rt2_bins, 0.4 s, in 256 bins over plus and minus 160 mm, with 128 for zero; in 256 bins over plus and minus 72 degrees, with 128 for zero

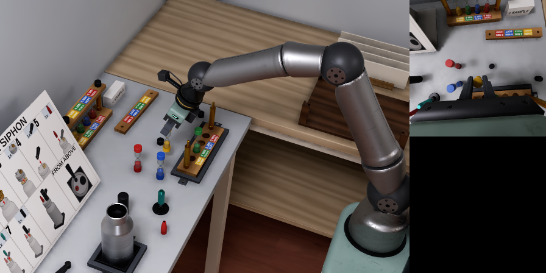R 650 -5 119, 39 0 -92, 0 -100 0, 21. Camera 126 1301 1354, 23 -71 -67, -93 -37 8

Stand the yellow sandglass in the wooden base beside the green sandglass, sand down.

0 80 117 125 128 128 127 218
